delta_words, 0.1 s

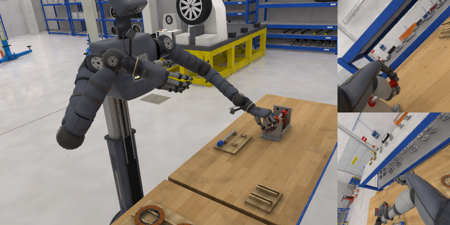R 11 276 943, 75 21 63, 53 37 -76, 96, tips 15 -12 123, 21 106 124, 4 106 125, -13 107 122, -28 104 102. L 454 721 1277, 40 87 -29, -56 49 67, 16, tips 15 -28 124, 23 -53 125, 7 -64 125, -10 -41 65, -21 -40 58. Base. Camera 827, -3 41 91, 100 8 0

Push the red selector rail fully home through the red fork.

R right 0 tipaway 0t500500500 L up 1 close 16t501490498i499504499m499506498r500500497l500500498 B500500500
